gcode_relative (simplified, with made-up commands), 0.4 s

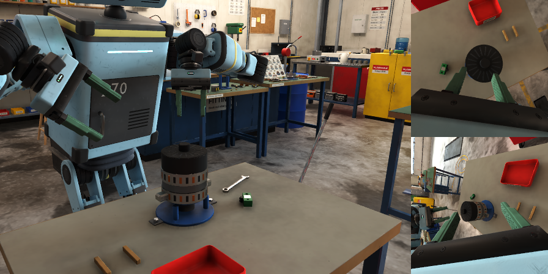R 470 -314 341, 31 72 -62, 35 -69 -64, 89. L 388 7 289, 31 -31 -90, -71 -70 0, 55. Base. Camera 1068 -671 485, -65 71 -27, 73 68 1

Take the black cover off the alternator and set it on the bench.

T1 G91 G1 X25.1 Y43.2 Z-63.3 A-22.5 B8.4 C-15.8 S77.0
T2 G91 G1 X-16.6 Y-15.5 Z-10.3 A-3.2 B-2.0 C5.9 S54.9
